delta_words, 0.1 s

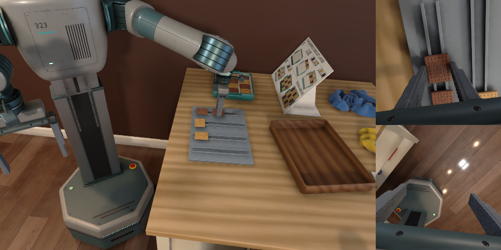R -390 510 451, 0 100 0, -88 0 -47, 128. L 181 742 1008, 0 100 0, -4 0 -100, 48. Base. Camera 774, 2 64 77, 100 -3 0

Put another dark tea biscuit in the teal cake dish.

R right 0 tipaway 0 L right 0 close 3 B500500500
